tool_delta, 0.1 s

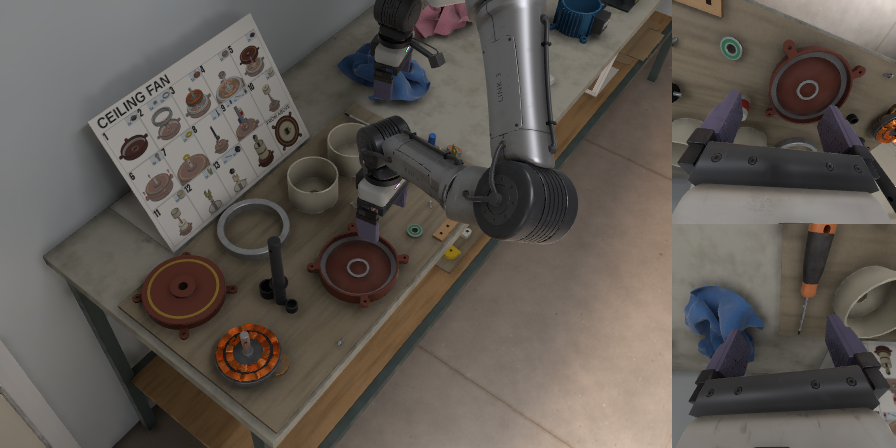R 120 968 1189, 0 100 0, -42 0 -91, 94. L 84 983 819, 3 100 -9, -52 -6 -85, 94. Base. Camera 1105, 0 78 63, 100 0 0

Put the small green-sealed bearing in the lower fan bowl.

R500500500 L512473506502497505500 B500500500
